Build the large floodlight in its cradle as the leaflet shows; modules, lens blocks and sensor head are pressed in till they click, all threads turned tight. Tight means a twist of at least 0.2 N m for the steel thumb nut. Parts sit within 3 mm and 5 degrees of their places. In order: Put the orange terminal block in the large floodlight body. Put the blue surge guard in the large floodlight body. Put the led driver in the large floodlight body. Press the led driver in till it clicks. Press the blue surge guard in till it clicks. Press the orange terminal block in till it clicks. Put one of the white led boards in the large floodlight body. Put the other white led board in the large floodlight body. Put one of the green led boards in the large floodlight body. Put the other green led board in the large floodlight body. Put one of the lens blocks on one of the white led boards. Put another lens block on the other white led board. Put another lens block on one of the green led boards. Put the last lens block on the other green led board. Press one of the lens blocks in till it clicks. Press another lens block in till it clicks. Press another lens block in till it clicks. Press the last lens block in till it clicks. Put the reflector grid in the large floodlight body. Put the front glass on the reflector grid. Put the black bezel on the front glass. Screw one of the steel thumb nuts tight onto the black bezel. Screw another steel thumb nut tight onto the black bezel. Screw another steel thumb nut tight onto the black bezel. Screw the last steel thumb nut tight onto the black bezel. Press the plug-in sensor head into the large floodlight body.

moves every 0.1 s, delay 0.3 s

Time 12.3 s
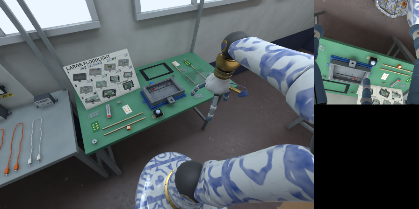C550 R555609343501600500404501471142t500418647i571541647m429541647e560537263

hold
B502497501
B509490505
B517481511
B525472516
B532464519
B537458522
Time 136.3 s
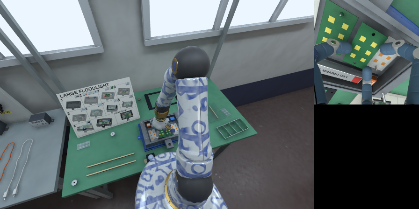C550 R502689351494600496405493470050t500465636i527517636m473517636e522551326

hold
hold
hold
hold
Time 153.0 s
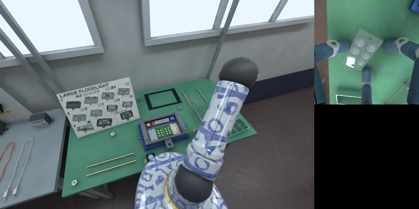C550 R572700344500600498496502600060t500462639i533519638m467519639e557559327

R500503499499500500500t500505498i493496498m506497498
Rt500506498i493496498m506496498
Rt500504499i494497499m505497499
Rt500503499i496497499m503498499
Ri497497499m503498499
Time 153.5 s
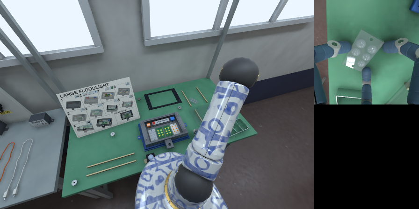C550 R572700344500600497496503600055t500465638i531518637m470518638e557559327

R500503500t500504498i497497498
Rm503498498
R500503500
Rt500505498i496497498
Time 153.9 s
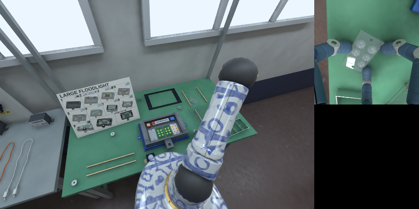C550 R572700344500600497496503600051t500465637i528517636m472517636e557560328

hold
Rt500505498m503497498
R500501500
R499494500
R499484500500501500500
R498472500501506499500
R495463501502512498500i499497498m501497499
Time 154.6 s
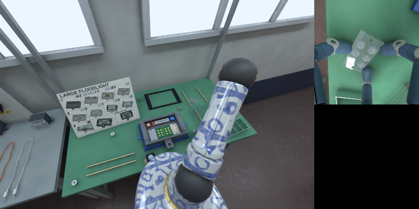C550 R572701344500600497497503600049t500465636i527517635m473517635e557560328

R485454505502521496500
R474451510503529494500
R460460514505534494500t500504498i499496499
R451471517506537494500
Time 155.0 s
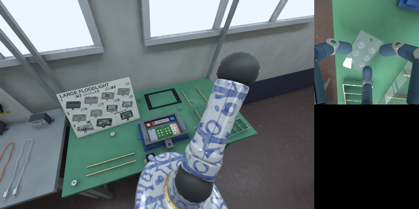C550 R571690344501600498506502600048t500466636i526517634m474517635e550551322

R447483519507538495500
R445493520508537495500i500496500m500497500
R446505519508534495500
R450515517508530496500
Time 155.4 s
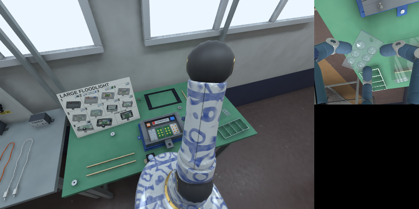C550 R556672349511599502552493585048t500465636i526517634m474516634e524541312

R466525512507523497500
R483531506506516498500i498498499m501498499
R494528502504510500500
R498520500502505500500
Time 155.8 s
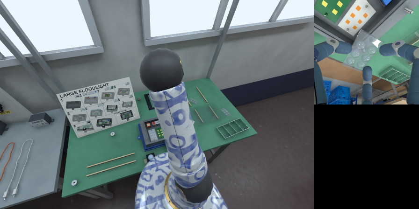C550 R535674357521598505586479547048t500465635i526516634m474516635e500546312

R500510500
hold
hold
hold
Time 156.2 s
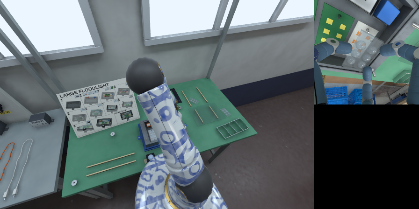C550 R530685358524597506592475530048t500466635i526517634m474517635e492555319

R500501500
R500503500501500499500
R500505500501500498500
R500505500501500497500
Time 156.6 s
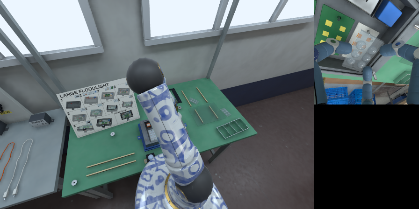C550 R530686359524597507592475530048t500466635i526517634m474517635e492555319

R500505501
R499505500
R500506500t500504499i499496499
R500505500
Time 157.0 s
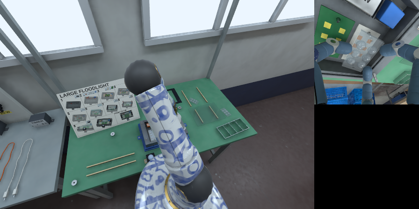C550 R530688359527596508591472529048t500466635i526517634m474517635e490557320

hold
R500500500
hold
hold
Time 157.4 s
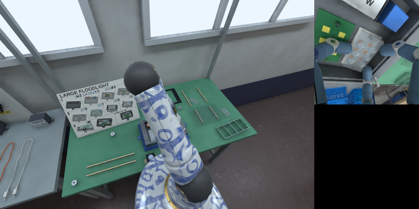C550 R530690359527596508591472529048t500466635i526517634m474517635e489559322

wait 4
Rt500502500i500498500m501499500
Rt500500501i500500501m500500501
R500499500t500499501i501501501m499501501
Ri501501502m499501502
R500497500i501500501
R500494500m499500501
R500490500m499500500
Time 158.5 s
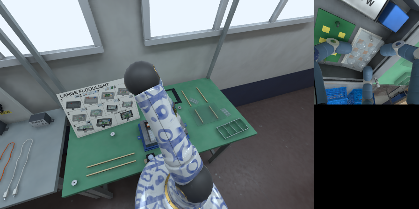C550 R530690359527596508591472529049t500465636i526518635m474517635e489559322

R500485499i502500500m498500499
R500476499t500500501m497500500
R500466500i503500500
R500471500m498500500
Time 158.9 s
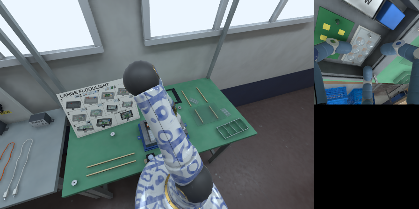C550 R530688359527596508591472529051t500465636i527518636m473518637e489557320

R500486499
R500497500t500500499
hold
hold
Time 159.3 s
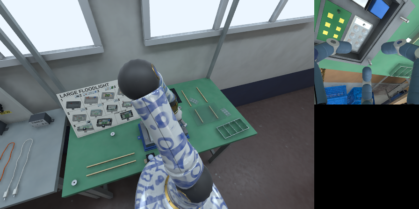C550 R530676359527596508591472529054t500465637i530518636m471518637e489551311

B500496500
B500485500
B501471501
B501460501
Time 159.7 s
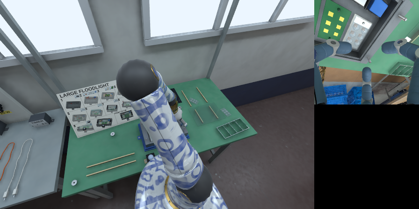C550 R530675359527596508591471529054t500465636i530518636m470518636e489550310

B501455501
B501456501
B501462501
B501473500
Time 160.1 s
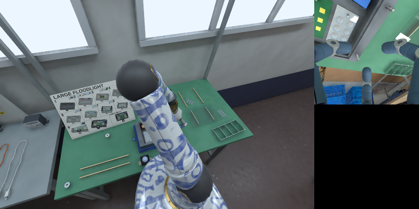C550 R530675359528596508591471529054t500465636i530518636m470518636e489550310

B501487500
hold
hold
hold
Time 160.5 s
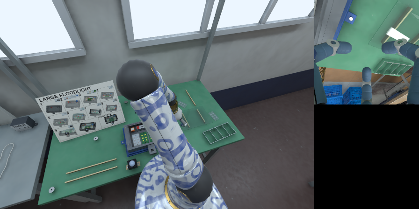C550 R530675359527596508591472529054t500465636i530518636m470518636e488550310

hold
hold
hold
R506496502t500497504i504502505m496502505
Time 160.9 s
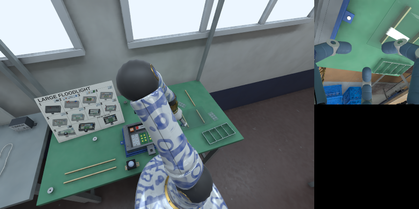C550 R530675359527596508591471529054t500465636i530518636m470518636e489550310

R514493505t500492510i509505510m491505510
R526495511500499501500t500487509i513507509m487507509
R537500515499498501500t500484506i515508506m485508506
R547505519499498502500t500483502i515508502m485509502
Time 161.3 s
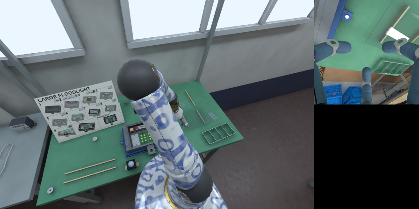C550 R532674359527596508591471529059t500463638i532519639m468519639e489550310

R554508522499497503500t500480500i516509500m484509500
R557509523499497503500t500480500i516509500m484509500
R558509523499496503500m488507500
R556509522499496503500i507504500
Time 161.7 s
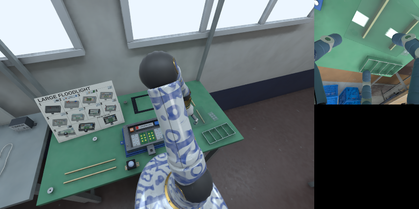C550 R548675367524597507591475532098t500443647i550529647m450529647e501550319

R557509522499496504500
R557509522499496504500
R556509522500497503500
R553509522500497503500
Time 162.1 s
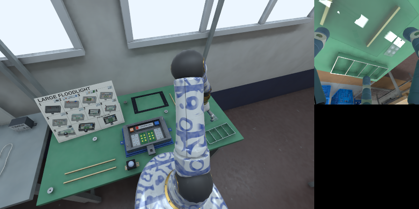C550 R573679377519598506590480538131t500427647i563536647m436537647e522556331

R548508520500497503500
R541507517500498502500
R533506514
R525504510501499500500
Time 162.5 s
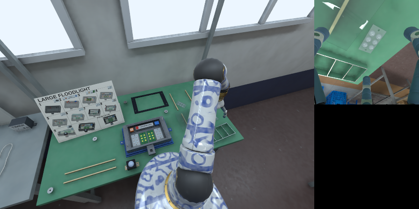C550 R596683387513599505589486543132t500426647i564537647m436537647e542567339

R517503507
R508501504
hold
hold
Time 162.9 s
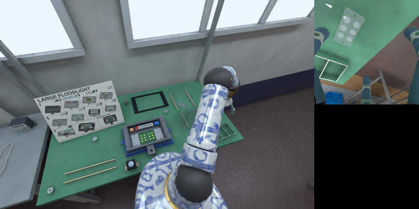C550 R610686392511599505589488544132t500426647i564537647m436537647e553577342

hold
hold
R499507501
R498514501
R498519501
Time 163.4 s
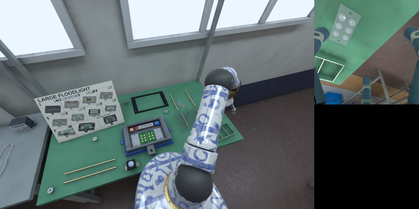C550 R611686393511599506589488544132t500426647i564537647m436537647e555579342

R498521501499499500500
R499517501
R500512500
R500505500
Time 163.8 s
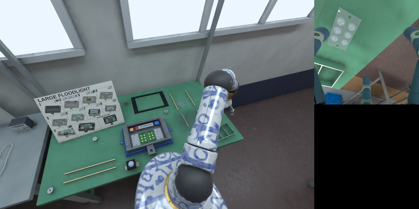C550 R610691393511599506589488544132t500426647i564537647m436537647e555582343

hold
hold
hold
hold
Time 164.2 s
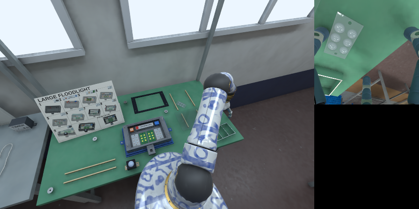C550 R610696394511599505589488545132t500426646i564537647m436537647e556586345

R501501501
R504501502
R507500503
R508500504
R508500504
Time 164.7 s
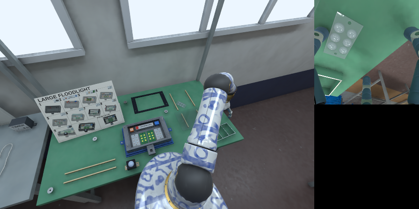C550 R610697394510599505589489545133t500425646i564537647m436537647e557586345

R508501504
R506501503t500502501
Rt500504501
hold
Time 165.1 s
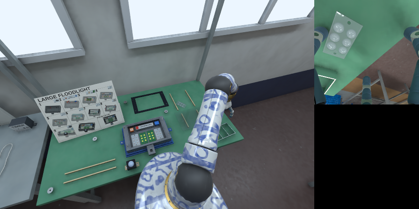C550 R614697395510599505589489545133t500424646i564537647m436537647e558589345

Rt500505501
Rt500505501
R500500500t500506501
R498499499501500499500
R497495498501501499500t500505501
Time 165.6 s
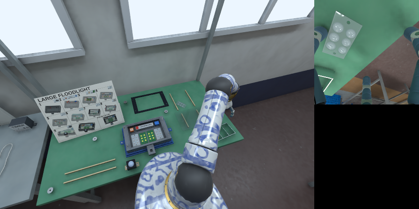C550 R615697396510599505589489545134t500424646i564537647m436537647e560590345

R498488499501501499500t500503501
R499481500t500498500
R499475500t500496500
R500476500
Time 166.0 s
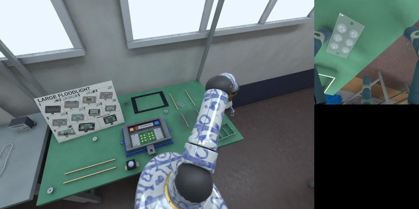C550 R614695395511599506589488544130t500430647i564537647m436537647e559588345

R500487499
hold
hold
R495502499t500502500
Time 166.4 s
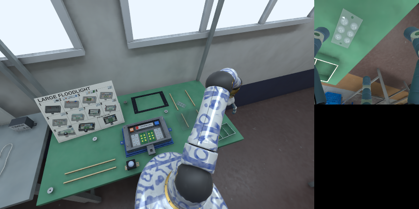C550 R614686396512599506589487544132t500426647i564537647m436537647e557582343

R491505497499500502500t500508500i495497500m505497500
R488508497497500506500t500512500i491495500m509495500
R486510496496501509500i491495499m509495499
R488509496496501507500t500507499i491495499m509495499
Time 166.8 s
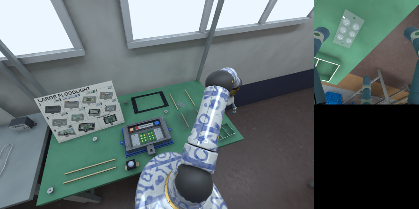C550 R612686395511599506589488544131t500427647i564537647m436537647e556581343

R491507496497501504500i491495500m509494500
R495504498499500502500t500504500i489494500m511494500
R498501500t500505500i489494500m511494500
Rt500507500i490494500m510494500
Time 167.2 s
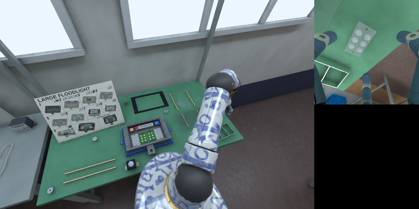C550 R607690393501600500590499543106t500439647i553530646m447531646e558584343

Rt500508500i490494495m510494495
Rt500508500i491495493m510494493
Rt500508500i496498496m504497496
Rt500510496i497499497m503499497
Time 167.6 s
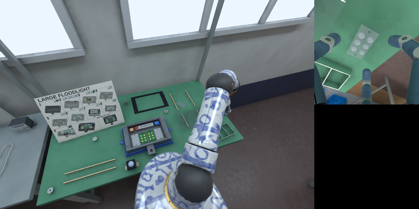C550 R606691393500600500590500543083t500445646i541524646m459524646e558584343

Ri499499500m501500500
Rt500504500i494496497m506497497
Rt500503498i499499499m500500499
Rt500502499i499500500m500499500
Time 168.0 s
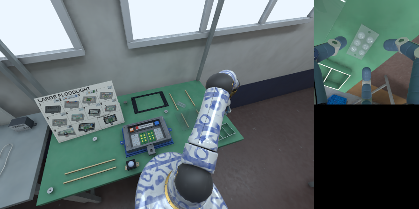C550 R606691393500600500590500543064t500457645i533520641m467519641e558584343

Rt500499500i502501500m498501500
R500504499t500502497
R500511499500500501500t500501498i502501500m499501500
R501517500499500502500t500502497i501501500
R501520500499500502500t500501498
